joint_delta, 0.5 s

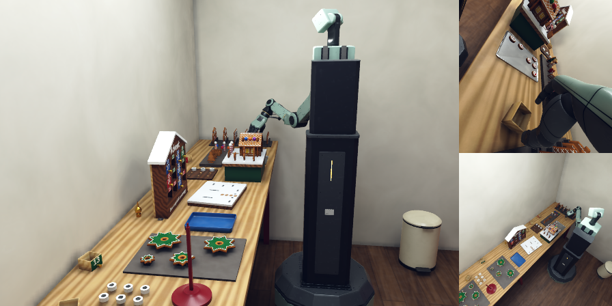R joints -32 43 61 42 -103 -114, 550 455 933, 17 29 -94, -87 50 0, 47, tips 19 11 149, 20 101 150, 8 52 89, -13 48 80. Torso joints 665. Base. Camera -2170 210 1611, 95 15 -28, 15 -99 -2

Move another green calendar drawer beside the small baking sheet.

R500499438492544453501t500500500i500500500m500500499r500500500 B500500500
